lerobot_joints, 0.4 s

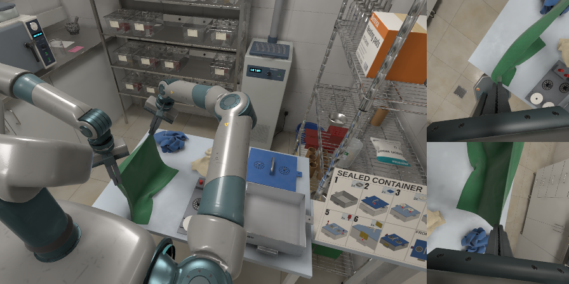R joints 104 0 -111 67 -54 55 -125, 672 186 219, -1 43 -90, -2 90 43, 2. L joints 121 41 -116 143 101 -70 -40, 385 184 218, 0 0 -100, 72 -70 0, 3. Torso joints 764. Base. Camera -52 -285 912, 71 19 -68, 27 -96 2
{"right_j1.pos": 103.7, "right_j2.pos": -0.3, "right_j3.pos": -110.7, "right_j4.pos": 67.2, "right_j5.pos": -54.4, "right_j6.pos": 54.8, "right_j7.pos": -124.7, "right_grip.pos": 2, "left_j1.pos": 120.7, "left_j2.pos": 41.3, "left_j3.pos": -116.1, "left_j4.pos": 142.7, "left_j5.pos": 100.5, "left_j6.pos": -69.7, "left_j7.pos": -40.1, "left_grip.pos": 2, "t1.pos": 763.6, "forward.pos": 0.0, "left.pos": 0.0, "turn_left.pos": 0.0}

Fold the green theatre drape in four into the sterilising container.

{"right_j1.pos": 100.2, "right_j2.pos": -3.9, "right_j3.pos": -111.7, "right_j4.pos": 63.5, "right_j5.pos": -53.7, "right_j6.pos": 50.6, "right_j7.pos": -126.1, "right_grip.pos": 2, "left_j1.pos": 118.4, "left_j2.pos": 46.9, "left_j3.pos": -121.0, "left_j4.pos": 144.2, "left_j5.pos": 93.9, "left_j6.pos": -69.6, "left_j7.pos": -42.8, "left_grip.pos": 3, "t1.pos": 764.5, "forward.pos": 0.0, "left.pos": -0.2, "turn_left.pos": 0.0}
